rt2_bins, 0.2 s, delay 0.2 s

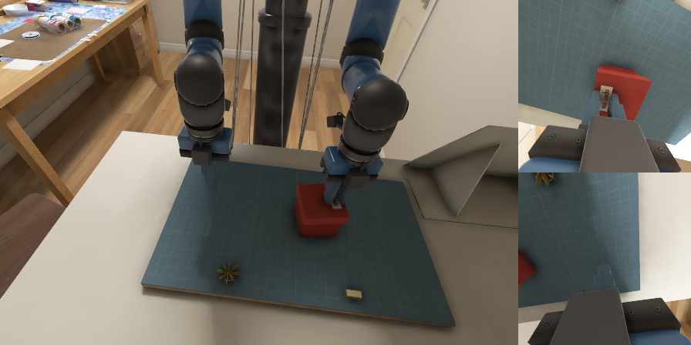R 481 -114 110, 1 0 -100, 1 -100 0, 0. L 493 160 113, -1 0 -100, 19 -98 0, 20. Base. Camera 849 10 537, -68 -3 -73, -12 99 6

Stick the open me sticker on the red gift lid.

0 128 128 128 128 128 128 255 128 128 128 128 128 128 174 128 128 128
